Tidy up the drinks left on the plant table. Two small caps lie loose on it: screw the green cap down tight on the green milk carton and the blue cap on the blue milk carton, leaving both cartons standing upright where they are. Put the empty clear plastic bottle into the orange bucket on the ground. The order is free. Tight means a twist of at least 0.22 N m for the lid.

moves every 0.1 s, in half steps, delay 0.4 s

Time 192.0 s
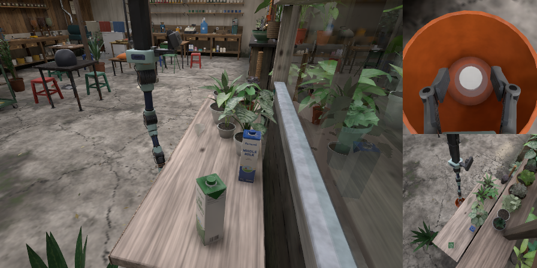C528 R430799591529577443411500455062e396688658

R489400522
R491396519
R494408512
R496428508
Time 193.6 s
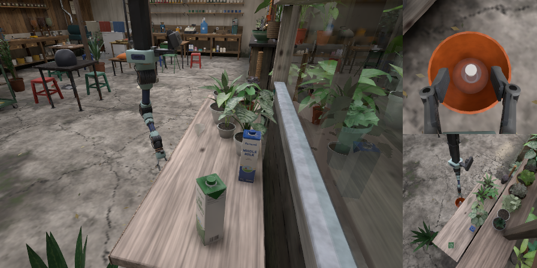C528 R426766597529577443411500455063e381678687

hold
hold
hold
hold
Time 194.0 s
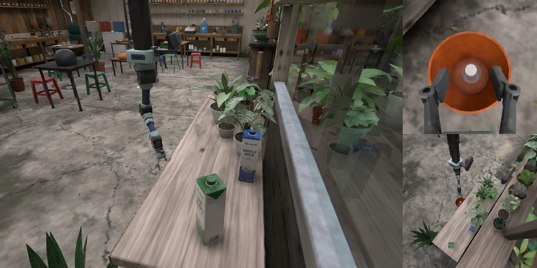C528 R426766598529577443411500455063e381678687

done
